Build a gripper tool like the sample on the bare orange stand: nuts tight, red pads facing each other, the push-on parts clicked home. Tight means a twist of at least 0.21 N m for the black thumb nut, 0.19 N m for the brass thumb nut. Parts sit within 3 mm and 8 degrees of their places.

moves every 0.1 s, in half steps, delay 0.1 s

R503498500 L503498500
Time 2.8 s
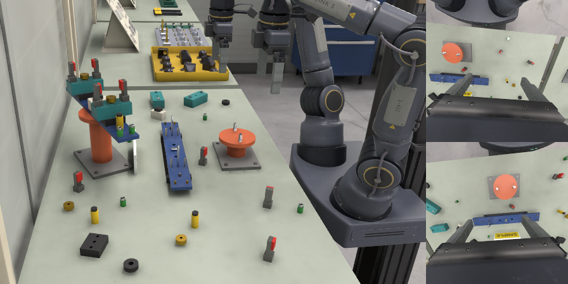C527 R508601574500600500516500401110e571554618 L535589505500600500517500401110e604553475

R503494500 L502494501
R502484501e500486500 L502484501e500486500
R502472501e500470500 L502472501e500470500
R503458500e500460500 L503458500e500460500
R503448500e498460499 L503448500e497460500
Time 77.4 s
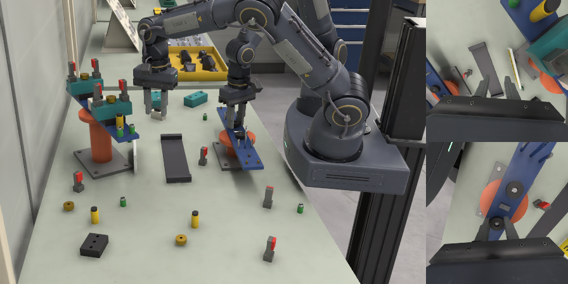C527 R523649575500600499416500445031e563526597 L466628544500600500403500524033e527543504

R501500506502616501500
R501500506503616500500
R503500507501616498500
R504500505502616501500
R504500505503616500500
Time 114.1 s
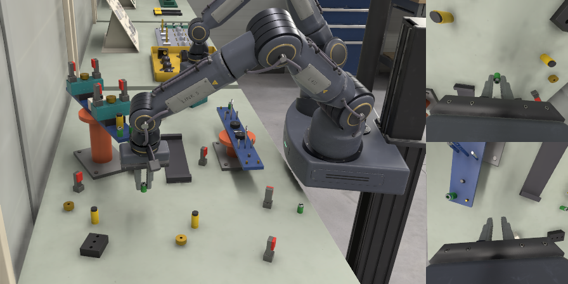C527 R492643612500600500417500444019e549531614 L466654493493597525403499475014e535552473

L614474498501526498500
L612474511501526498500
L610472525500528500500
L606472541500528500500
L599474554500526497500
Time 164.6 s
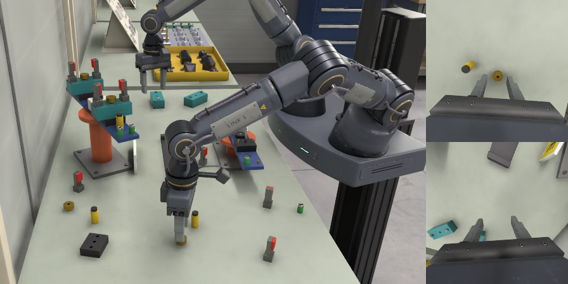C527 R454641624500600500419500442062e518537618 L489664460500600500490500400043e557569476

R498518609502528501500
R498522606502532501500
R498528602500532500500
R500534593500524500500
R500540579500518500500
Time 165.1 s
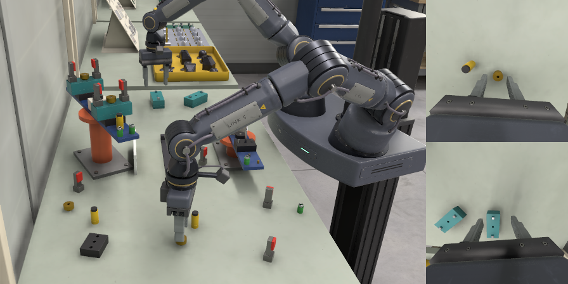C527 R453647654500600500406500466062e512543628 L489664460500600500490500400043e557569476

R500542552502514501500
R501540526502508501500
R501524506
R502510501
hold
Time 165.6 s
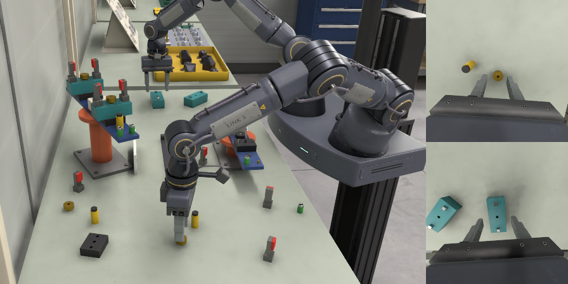C527 R452657666500600500403500477062e506551634 L489664460500600500490500400043e557569476

hold
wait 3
R504496498
hold
hold
hold
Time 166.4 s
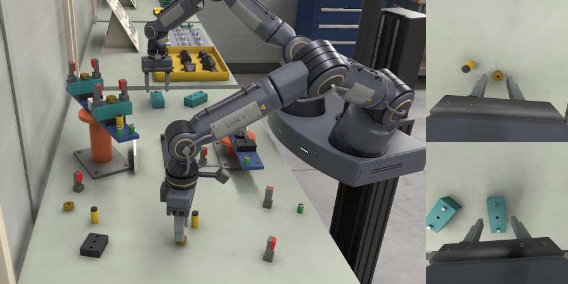C527 R452657666500600500403500476062e506551634 L489664460500600500490500400043e557569476

R503516500
R503532500
R501538498
R500534500
R503528500
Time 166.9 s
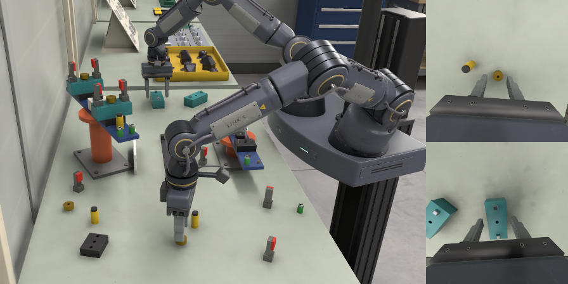C527 R452664666500600500403500476062e504555634 L489664460500600500490500400043e557569476

R503520500
R503510500
hold
hold
R501498498499502502460
R501498498500502500460
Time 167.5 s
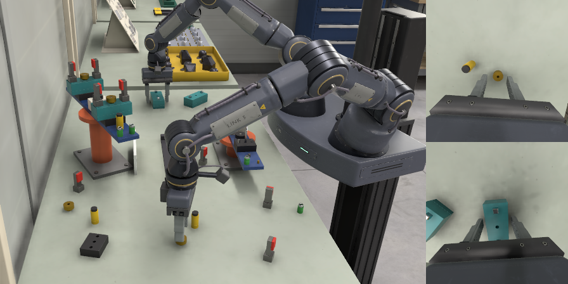C527 R452668666500600500403500476062e502557635 L489664460500600500490500400043e557569476

R503498500500500500460
hold
hold
R503498500500500500460
R503498500500500500490
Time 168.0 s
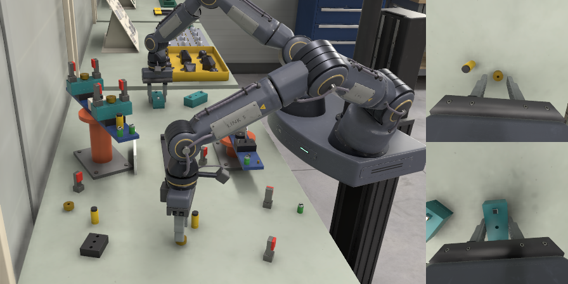C527 R452668666500600500403500477044e502557635 L489664460500600500490500400043e557569476

R503498500500500500490
R503498500500500500490
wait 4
R507468493500494500500
R514438480500488500500
R528422454500484500500
R544424428500480500500e551428460
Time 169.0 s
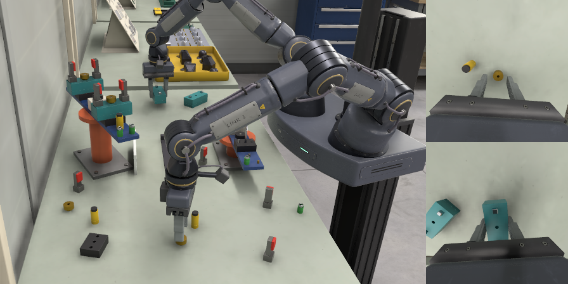C527 R454660663500600500404500471044e505552634 L489664460500600500490500400043e557569476

R554434411500470500500
R560446403500458500500
R562458402500456500500
R563460398500456500500
R561466401500462500500
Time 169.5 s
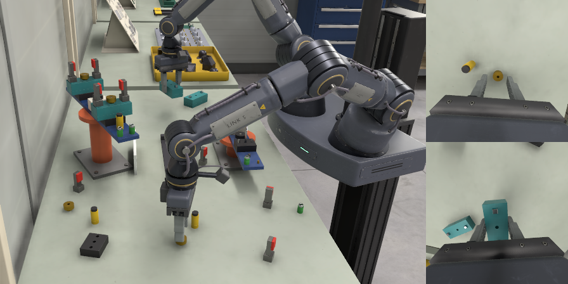C527 R469646638499600500419500442044e523534625 L489664460500600500490500400043e557569476

R563468398498464499500
R564470396498466499500
R563472398500466500500
R562474399500468500500
R562474399501470498500
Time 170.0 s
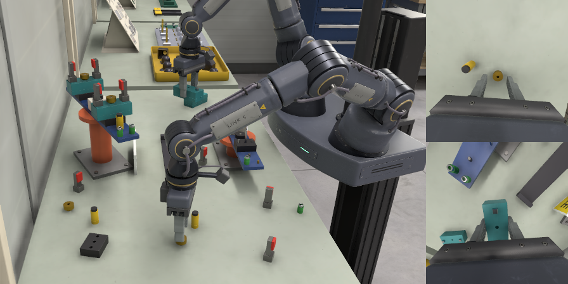C527 R486639610499600500443500418044e539524622 L489664460500600500490500400043e557569476

R564474396500468500500
R563474398498468499500
R566474397498468499500
R561474401500470500500
R563474398500470500500
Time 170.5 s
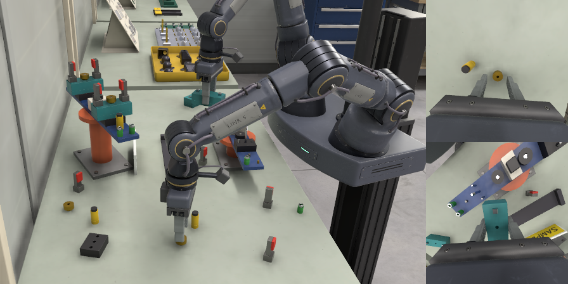C527 R503632583500600500470500405044e548520619 L489664460500600500490500400043e557569476

R563474398498468499500
R563474398498468499500
R562476399498468499500
R559480404498466499500
R557484410500464500500
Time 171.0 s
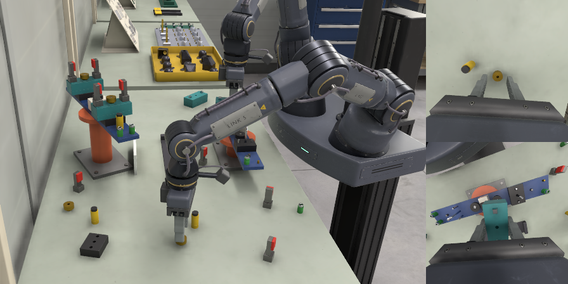C527 R520626555500600500500500400044e552520610 L489664460500600500490500400043e557569476

R546496429500472500500
R530508455498486499500
R513514478
R505514493
R500508503
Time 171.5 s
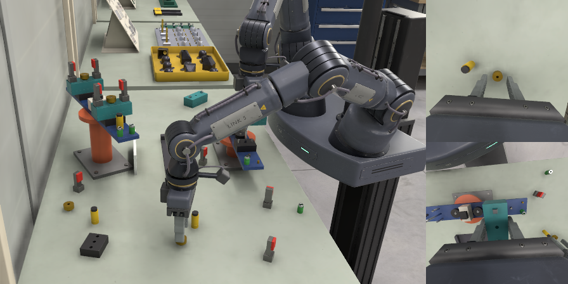C527 R529628541500600500517500401044e553522599 L489664460500600500490500400043e557569476

R500504503
hold
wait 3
R502498504
R501498506
hold
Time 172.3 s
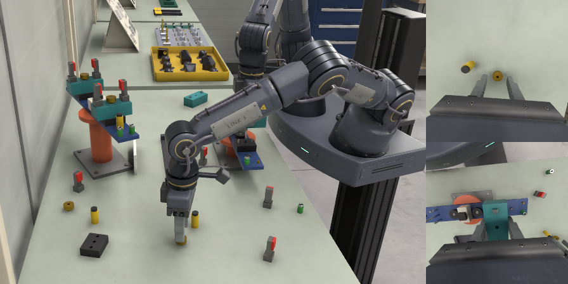C527 R529629541500600500516500401044e553522598 L489664460500600500490500400043e557569476

hold
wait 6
R502502501
R502506501
R502508504
R502506504
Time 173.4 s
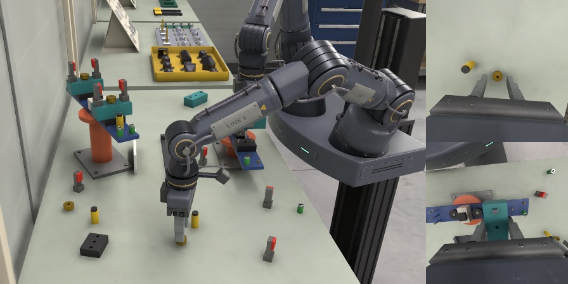C527 R529630541500600500516500401044e552522597 L489664460500600500490500400043e557569476

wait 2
R502496501
hold
R502498501
R500508503
R500518503
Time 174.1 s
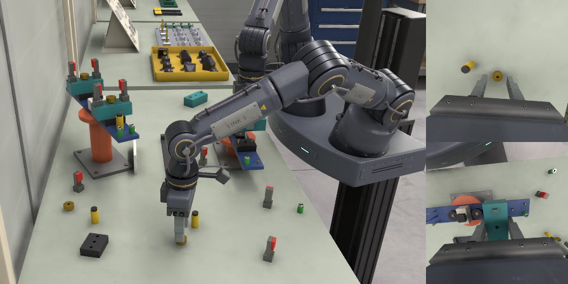C527 R529632541500600500516500401044e552523597 L489664460500600500490500400043e557569476

R502526501
R503528502
R500524503
R500518503
R502514501
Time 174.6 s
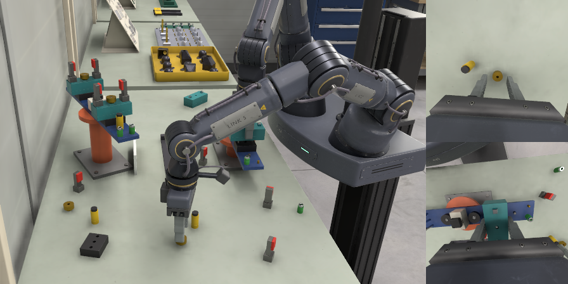C527 R529639541500600500516500401044e550524592 L489664460500600500490500400043e557569476

R502514501
R503512502
R503508502
hold
R500500503500498500500
